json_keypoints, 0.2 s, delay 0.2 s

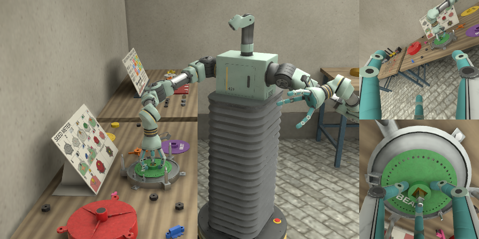R 623 -177 52, 0 1 -100, 81 59 1, 52, tips 0 -33 146, 30 18 146, -29 17 146. L 364 341 333, 71 -64 -29, -69 -72 -11, 142, tips 0 82 147, 71 -41 147, -71 -41 147. Base. Camera 1769 741 844, -77 -52 -37, -55 84 -3
{"right": {"points": [623.1, -178.3, 171.6, 594.4, -198.3, 51.3, 652.3, -155.9, 51.9], "thumb": [0.0, -33.5, 145.9], "index": [29.6, 17.6, 146.2], "middle": [-29.3, 16.7, 145.8]}, "left": {"points": [278.0, 417.1, 367.6, 308.1, 282.4, 324.0, 419.3, 399.0, 341.3], "thumb": [0.0, 82.0, 146.6], "index": [71.1, -41.0, 146.5], "middle": [-71.1, -41.0, 146.5]}, "base": [0.0, 0.0, 0.000]}

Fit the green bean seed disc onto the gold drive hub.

{"right": {"points": [622.9, -178.7, 173.2, 589.1, -202.3, 52.9, 656.8, -152.9, 53.4], "thumb": [0.0, -39.7, 146.0], "index": [32.0, 18.1, 146.1], "middle": [-31.3, 17.8, 145.7]}, "left": {"points": [278.1, 416.9, 367.8, 308.2, 282.1, 324.0, 419.4, 398.8, 341.3]}, "base": [0.1, 0.1, 0.000]}
